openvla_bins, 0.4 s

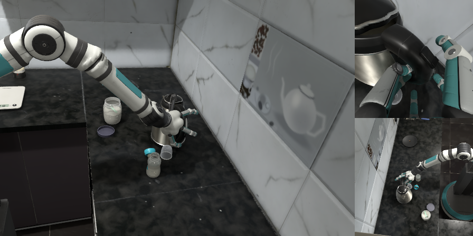R 21 40 1252, 45 22 87, 35 85 -40, 80, tips 0 -14 148, 80 -29 146, 35 47 152, -42 59 147, -15 -2 146. Camera 854, 12 -83 -55

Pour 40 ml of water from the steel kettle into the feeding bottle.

114 125 114 128 128 128 140 128 127 127 132 128 128 129 130 126 128 129 128 128 127 128
